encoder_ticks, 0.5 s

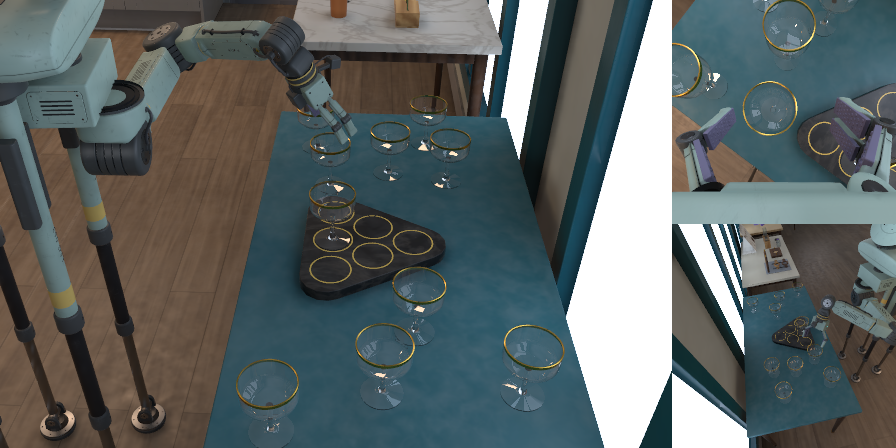R joints -86 94 65 129 -82 -98 108, 641 185 175, 41 24 -88, 51 -86 0, 114. Torso joints 582. Base. Camera 575 -1188 933, 4 80 -60, 100 -5 1
1070,3120,2791,3518,1116,930,3280,114,582,0,0,2048

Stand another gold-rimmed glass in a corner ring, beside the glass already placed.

1039,3140,2853,3509,1147,967,3236,114,581,0,0,2048
